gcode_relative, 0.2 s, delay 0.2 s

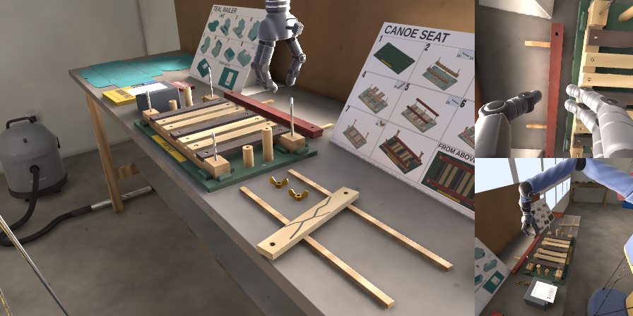R 878 -64 942, -1 -1 -100, -100 0 1, 43, tips 0 -34 176, 15 32 178, -15 32 178. Base. Camera 256 -958 1244, 42 80 -43, 86 -50 -8

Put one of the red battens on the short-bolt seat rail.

G91 G1 X-0.2 Y33.3 Z-18.7 A0.0 B0.0 C0.0 S43.1
